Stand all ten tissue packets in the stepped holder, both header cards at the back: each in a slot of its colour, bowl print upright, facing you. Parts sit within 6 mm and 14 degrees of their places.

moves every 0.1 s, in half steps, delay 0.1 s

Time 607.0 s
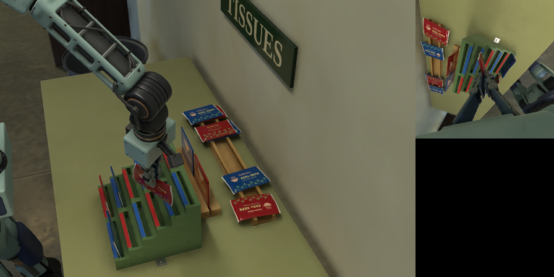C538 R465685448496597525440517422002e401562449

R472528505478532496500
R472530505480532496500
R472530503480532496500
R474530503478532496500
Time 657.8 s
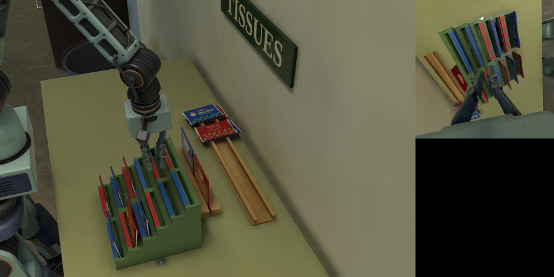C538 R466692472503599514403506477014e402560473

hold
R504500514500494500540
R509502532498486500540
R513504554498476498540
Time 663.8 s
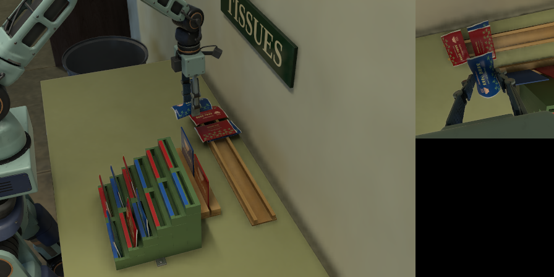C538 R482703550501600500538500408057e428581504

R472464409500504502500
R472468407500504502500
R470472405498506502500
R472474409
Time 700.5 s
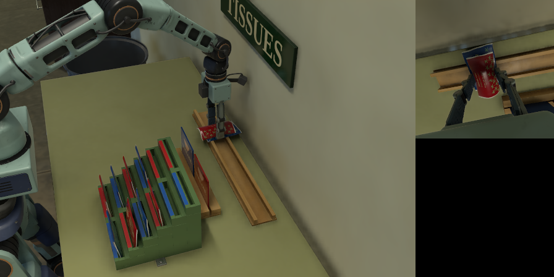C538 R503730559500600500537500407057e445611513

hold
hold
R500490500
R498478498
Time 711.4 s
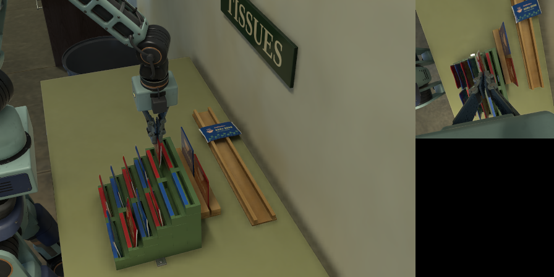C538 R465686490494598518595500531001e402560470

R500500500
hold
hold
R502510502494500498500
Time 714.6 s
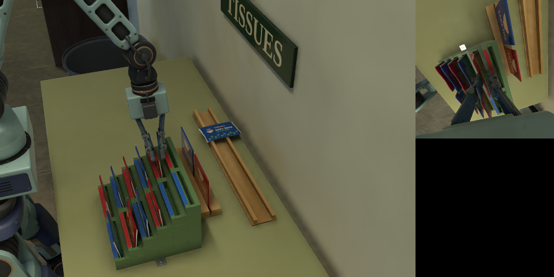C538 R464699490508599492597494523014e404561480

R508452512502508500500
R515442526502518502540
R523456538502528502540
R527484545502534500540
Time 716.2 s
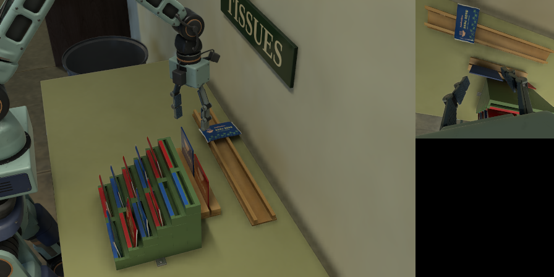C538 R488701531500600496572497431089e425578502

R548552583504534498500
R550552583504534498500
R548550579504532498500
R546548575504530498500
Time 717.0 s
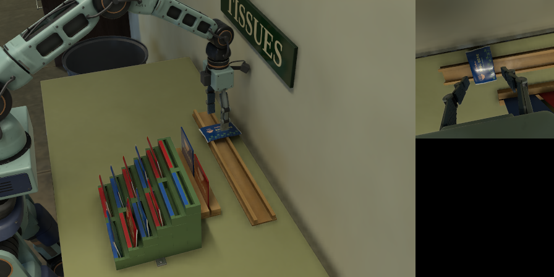C538 R505721560500600499539499408089e439608521

R504512504
R502504500502500500500
hold
R500500500
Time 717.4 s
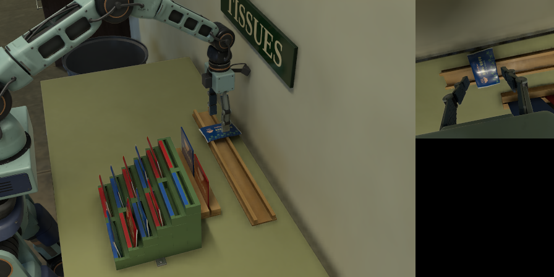C538 R505723561500600500538500407089e439609521

hold
hold
R496514498
R492530496
R492538496
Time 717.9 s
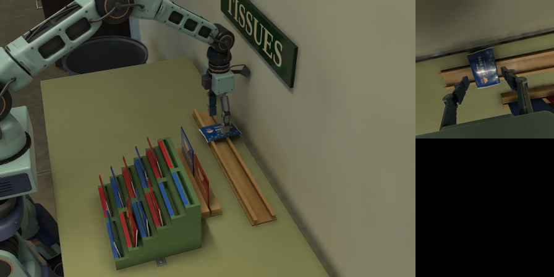C538 R504726560500600500538500407089e440610521

R494536498
R498528500
R500522500500500500468
R500514500
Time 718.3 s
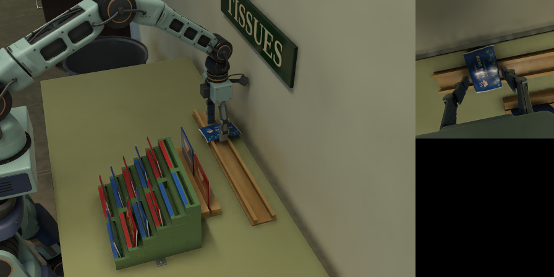C538 R504733560500600500538500407088e441614522

hold
hold
R500500500
hold
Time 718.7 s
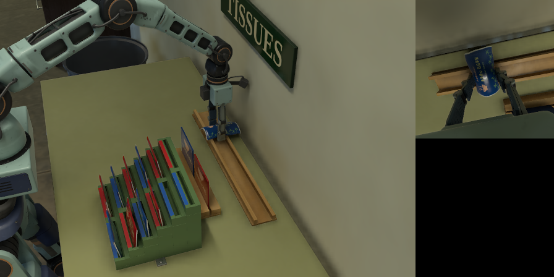C538 R504733560500600500538500407057e441614522

hold
hold
R500498500
R500490500
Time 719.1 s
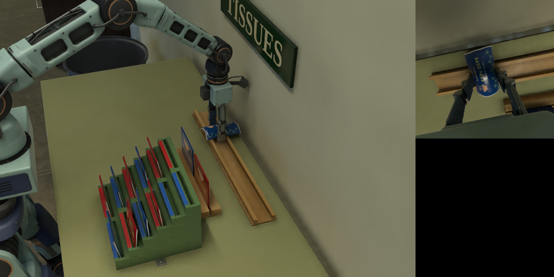C538 R504733560500600500538500407057e441614522

R500478498500502500500
R500462490500508500500
R498452478500518500500
R495450468500526500500
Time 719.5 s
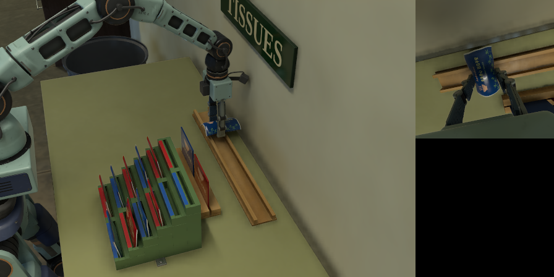C538 R504726558500600500531500405057e439608520

R495456460500532500500
R495458456500536502500
R495456454500538502500
R495456454498540500500
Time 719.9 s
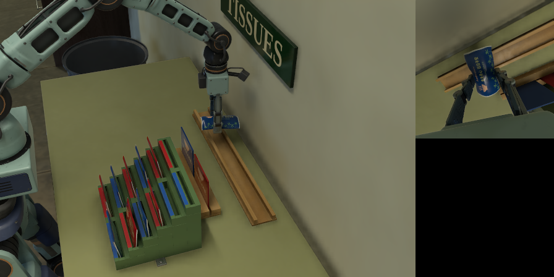C538 R503716549500600501505501400057e435598516

R495456456498538500500
R495458454498538502500
R495460454500538502500
R495466454500538500500
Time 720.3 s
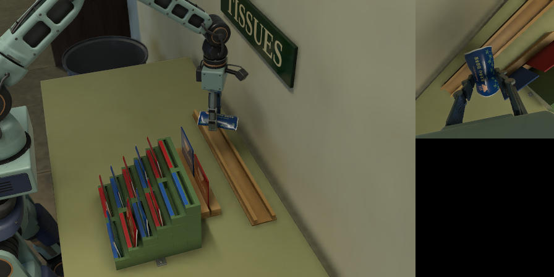C538 R502707539500600500476500403057e431590513

R495472454500538500500
R495482456500536500500
R497488454498536500500
R495490456498538502500
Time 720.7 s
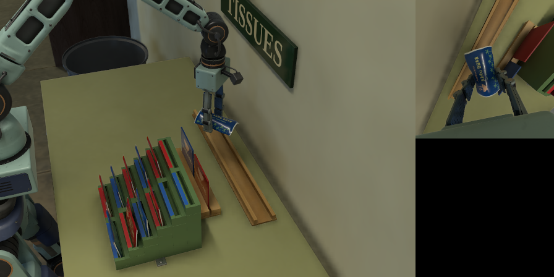C538 R501702528500600500449500414057e428584509

R495490458500538502500
R497492456500538500500
R495492454498538500500
R495490456498536500500
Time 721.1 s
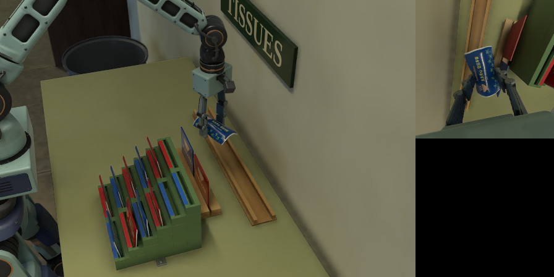C538 R500700519500600500426500432057e427582507

R495490458500536500500
R495492454500538500500
R495492454500538500500
R495490456500538500500
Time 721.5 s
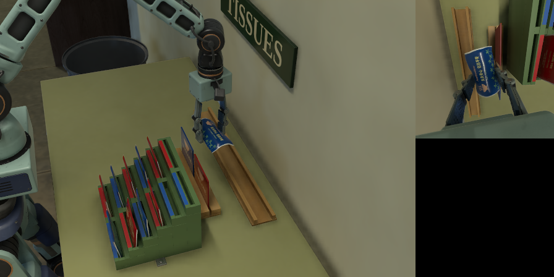C538 R499698509500600500410500456057e425579505

R495490454498538500500
R495490454500538502500
R495490454500538502500
R497490450500538500500
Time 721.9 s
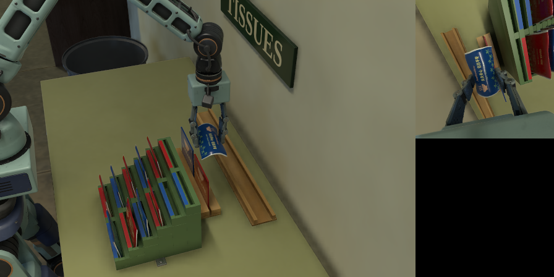C538 R498696499499600500401499484057e424577503

R495492454500536500500
R495492452498536500500
R495494452498538500500
R495496454500538500500
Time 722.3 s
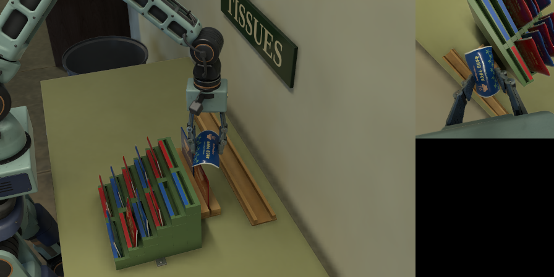C538 R497694488500600500401500512057e424576501

R495498452500538500500
R495500452500538500500
R495500454500538500500
R497498454498536500500
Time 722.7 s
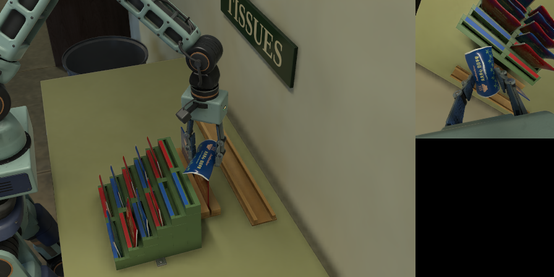C538 R496694478500600501409500541057e424576499

R497498454498538500500
R495500454500538500500
R495500454500538500500
R495498454500538500500
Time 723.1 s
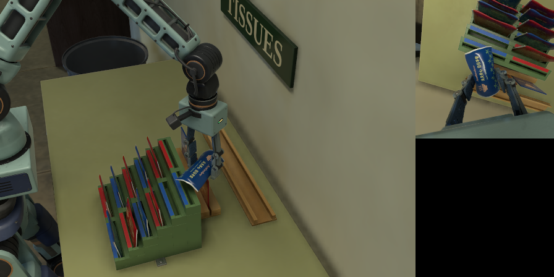C538 R495693467500600500424500565057e426577497

R495500456500536500500
R495500454500538500500
R495498454500538500500
R497498456498536500500
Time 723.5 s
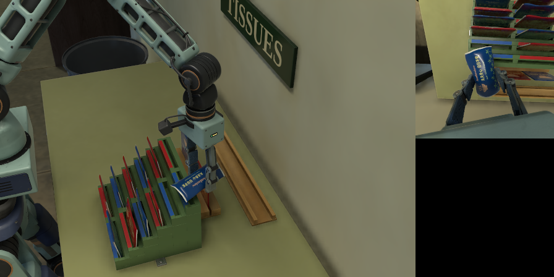C538 R494693457500600500446500584057e428578495

R497500458498534500500
R497502464500528500500
R497506470500522500500
R498510482500514500500
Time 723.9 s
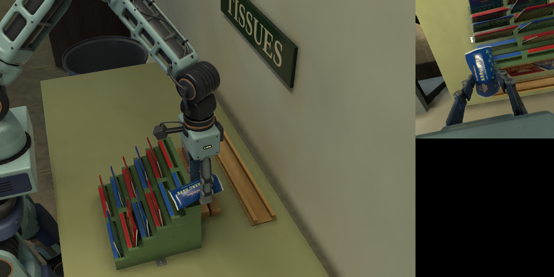C538 R493694449500600500466500594057e431579493

R498512492500506500500
R500508496
hold
R500500500
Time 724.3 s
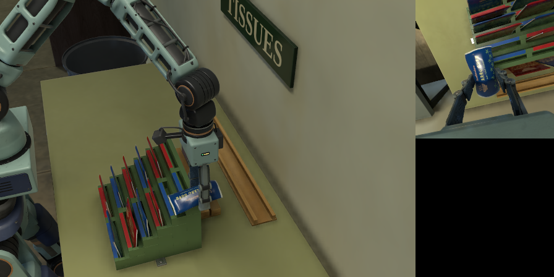C538 R493695448500600500468500595057e432580493

hold
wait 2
R498508500500502500500
R496514500
R496516500
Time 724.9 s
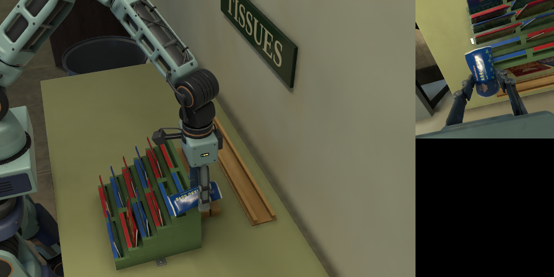C538 R493697448500600500469500595057e432581493

R498510500500500502533
hold
R500502502500500500500
hold
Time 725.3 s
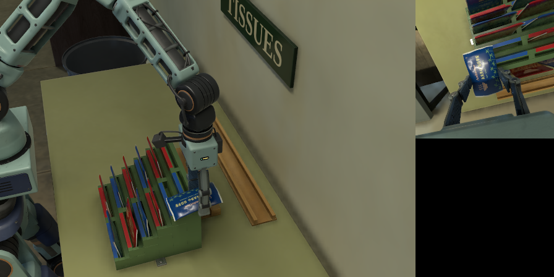C538 R492698448500600500469500595084e433581493

hold
hold
hold
R496498498504500502500
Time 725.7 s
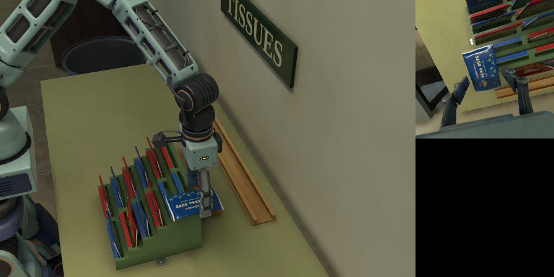C538 R492698448500600500469500595090e433581493

R492496494512500504500
R490494488522500508500
R490494482528500509500
R498496476532500509500
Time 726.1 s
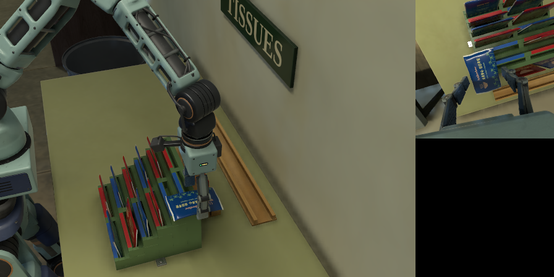C538 R490697446495599515469484594090e436582484

R505498474534500511500
R511500472536500511500
R511500472536500511500
R509500472536500511500
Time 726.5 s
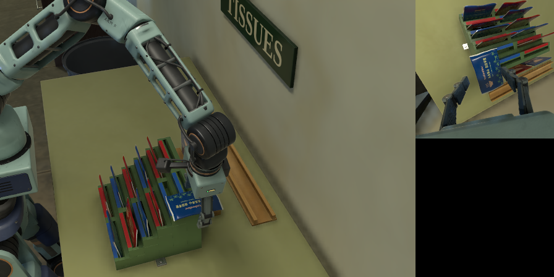C538 R492697440486591540472458586090e445593466

R507502474534500511460
R506508482534502511460
R504514490534502509460
R502518494532500509464
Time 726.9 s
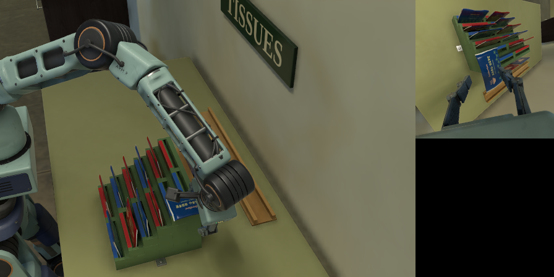C538 R493699436479576562477435572065e451608449

R500518498530500509500
R498514508526502507500
R494508514520502506500e497532468
R494502516514500504500e493514474
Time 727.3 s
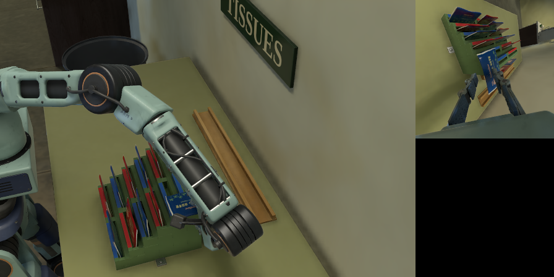C538 R493701437475561575482420558042e451621438

R496502510508500502500e496508480
hold
R500500502
R500500502500500500500
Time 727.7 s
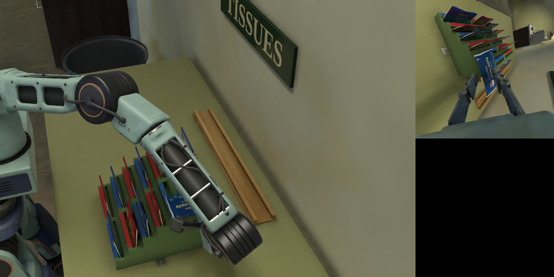C538 R492702438474558578482418555042e451622436

hold
hold
hold
R500500506
R500500514
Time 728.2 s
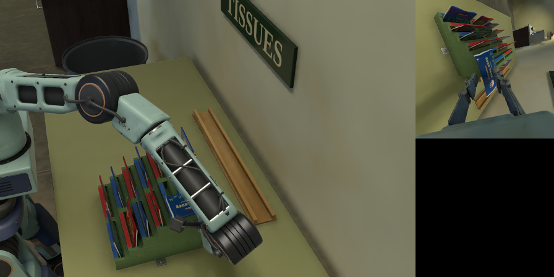C538 R492702439474557578482418555042e451622436

R498500518
R494500518
R496492510
R498482504
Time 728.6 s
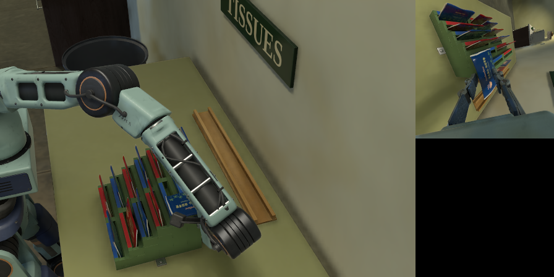C538 R491702442474557578483418555042e451619439

R500474502
R500470502
R498470504
R498474504500500500465
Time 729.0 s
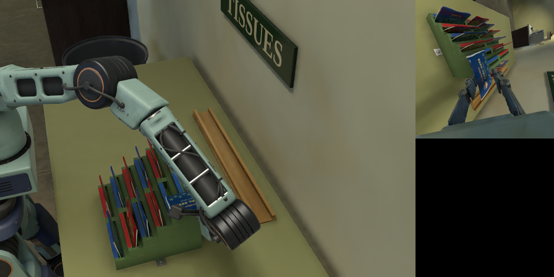C538 R492696443474558578482418555042e450614440

R498484504
hold
R500500502
hold
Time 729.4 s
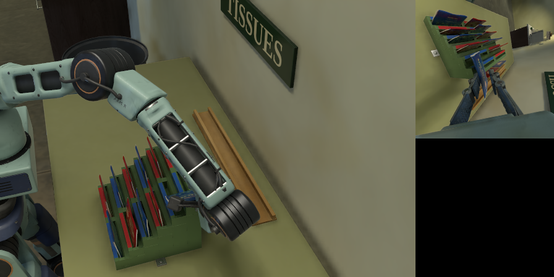C538 R491693444474558578482418555012e449612441

hold
R498498500
R498488500500498498497
R498478502500496496500
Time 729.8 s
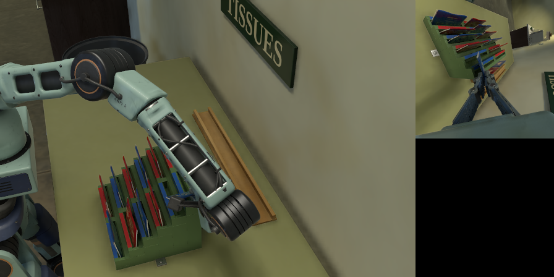C538 R491692444474558578482418555003e449612441

R496474504498490490500
R494476506496482482500
R490480508494478476500
R488482510491474474500
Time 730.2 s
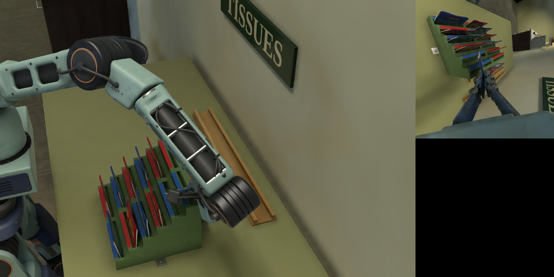C538 R490687445473562574469422554002e447604445

R488484510491472474500
R490484510491474474500
R490484510491474474500
R490482510491472474500
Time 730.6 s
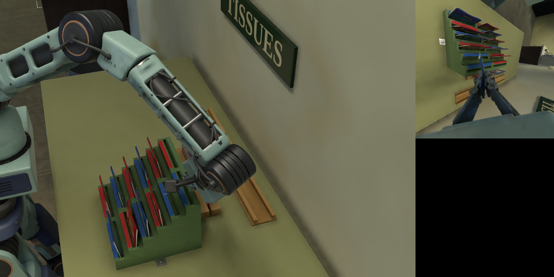C538 R488684447473572564444434550001e443593451

R490484510491472474500
R488486510493474472500
R488488510493474472500
R490488510491474474500
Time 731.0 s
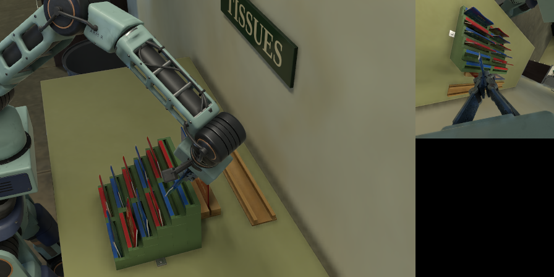C538 R485680449477581554422451540001e436583457

R490490510491472474500
R488492510491472474500
R488496510488474478500
R488498510482474482500
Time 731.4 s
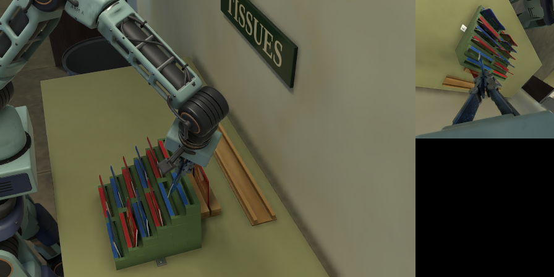C538 R483678451484588544408470525001e427574462

R488502512478472484500
R488504512476474488500
R488506510474474489500
R488506510474474489500
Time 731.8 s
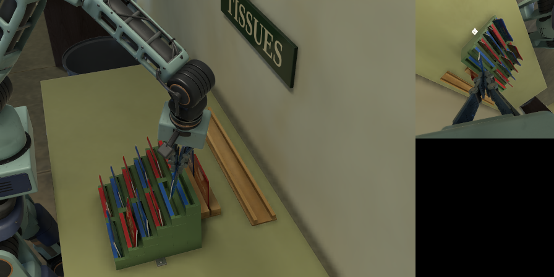C538 R480679454487596525402484509001e419568470

R488504510474474487500
R488504510476474486500
R488504510476472488500
R488506510476474488500
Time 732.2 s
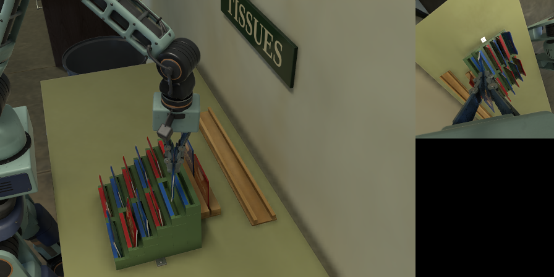C538 R478680456494600504401494491001e410563476

R488508510476476488500
R490508508478478490500
R492512508484482492500
R494516506488486494500
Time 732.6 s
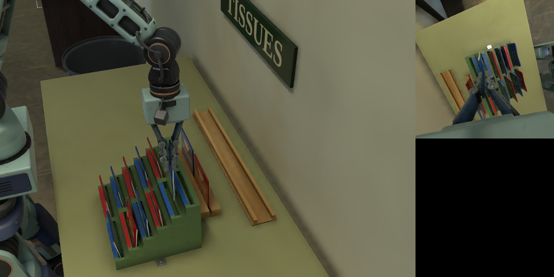C538 R476682458503599487404499474001e403560479

R496518504492492496500
R498518502496496498500
R500512500
hold
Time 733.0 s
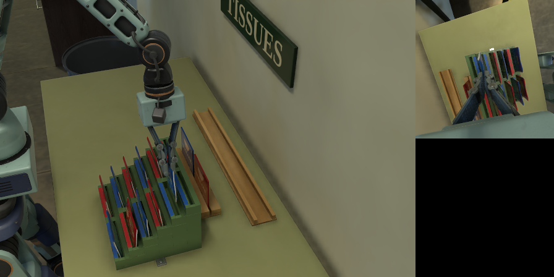C538 R475686459506598482405500468001e403560481

hold
hold
hold
R498510498504500500500
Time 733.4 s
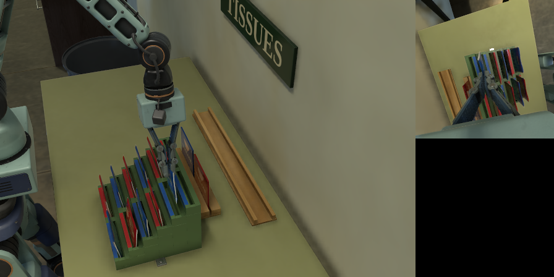C538 R475686459506598482405500468001e403560481

R494520498506500502500
R494526498
R498524500
R500520504
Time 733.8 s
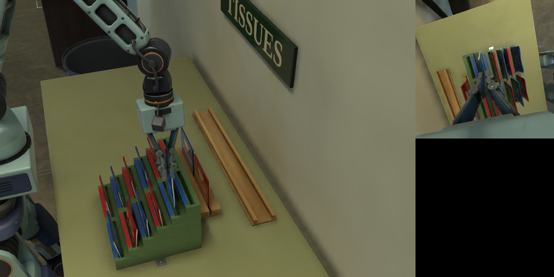C538 R474690459505599485405500468001e406562480

R500514508
R496508516
R494504520502500500500
R498504510510500502500
